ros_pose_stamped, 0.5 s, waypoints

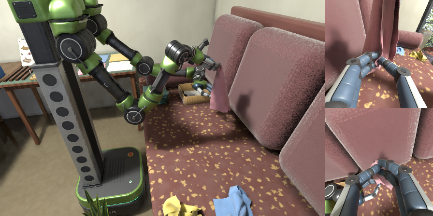R 671 -216 1113, 87 2 -50, -7 -99 -15, 0, tips 0 -5 145, 12 6 147, -12 2 146. L 688 -169 922, 32 -94 -15, -95 -32 0, 0, tips 0 3 146, 12 -6 147, -12 -5 146. Base. Camera 322 -1043 1454, 9 83 -55, 99 -14 -5
right_pose: {position: {x: 0.6708, y: -0.2160, z: 1.1132}, orientation: {x: -0.863, y: 0.069, z: -0.498, w: 0.049}}
right_gripper: {position: 0.0000}
right_thumb: {thumb_x: 0.0000, thumb_y: -0.0051, thumb_z: 0.1447}
right_index: {index_x: 0.0115, index_y: 0.0065, index_z: 0.1469}
right_middle: {middle_x: -0.0115, middle_y: 0.0018, middle_z: 0.1465}
left_pose: {position: {x: 0.6876, y: -0.1685, z: 0.9218}, orientation: {x: 0.616, y: -0.439, z: 0.532, w: 0.381}}
left_gripper: {position: 0.0000}
left_thumb: {thumb_x: 0.0000, thumb_y: 0.0034, thumb_z: 0.1458}
left_index: {index_x: 0.0115, index_y: -0.0063, index_z: 0.1474}
left_middle: {middle_x: -0.0115, middle_y: -0.0045, middle_z: 0.1464}
base: {forward: 0.0000, left: 0.0000, turn_left: 0.000}

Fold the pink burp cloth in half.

right_pose: {position: {x: 0.6776, y: -0.2160, z: 1.0963}, orientation: {x: -0.869, y: 0.045, z: -0.492, w: 0.033}}
right_thumb: {thumb_x: 0.0000, thumb_y: 0.0198, thumb_z: 0.1295}
right_index: {index_x: 0.0115, index_y: -0.0157, index_z: 0.1359}
right_middle: {middle_x: -0.0115, middle_y: -0.0181, middle_z: 0.1350}
left_pose: {position: {x: 0.6869, y: -0.1279, z: 0.9324}, orientation: {x: 0.649, y: -0.424, z: 0.528, w: 0.347}}
left_thumb: {thumb_x: 0.0000, thumb_y: -0.0237, thumb_z: 0.1280}
left_index: {index_x: 0.0115, index_y: 0.0164, index_z: 0.1348}
left_middle: {middle_x: -0.0115, middle_y: 0.0160, middle_z: 0.1353}
base: {forward: 0.0006, left: 0.0000, turn_left: 0.000}
